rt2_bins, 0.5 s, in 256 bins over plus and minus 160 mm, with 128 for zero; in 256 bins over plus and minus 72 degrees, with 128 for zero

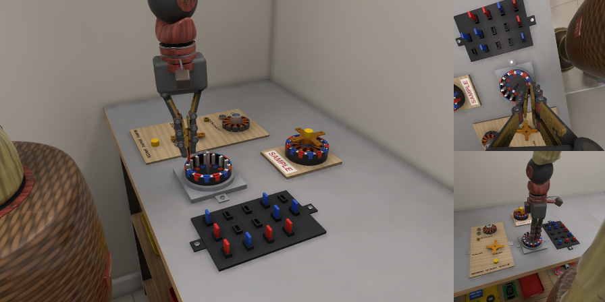R 358 183 96, 2 -1 -100, -100 -6 -2, 4. Camera 335 -479 471, 13 85 -51, 99 -16 -1

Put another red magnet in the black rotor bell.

0 127 129 118 128 128 128 255
